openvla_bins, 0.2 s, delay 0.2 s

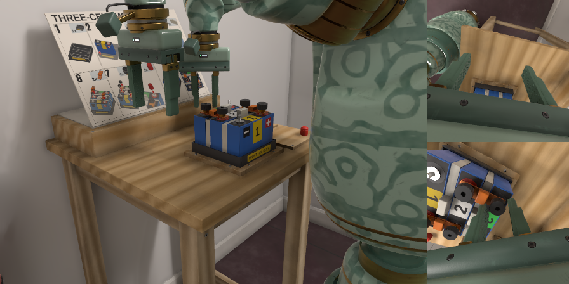R -18 -94 805, 2 93 36, -100 0 5, 31. L -100 -65 593, 3 93 36, -74 -22 63, 80. Base. Camera 336, -2 -93 -36

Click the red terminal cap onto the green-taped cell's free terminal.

128 121 125 128 128 128 71 128 128 128 128 128 128 185 128 128 128
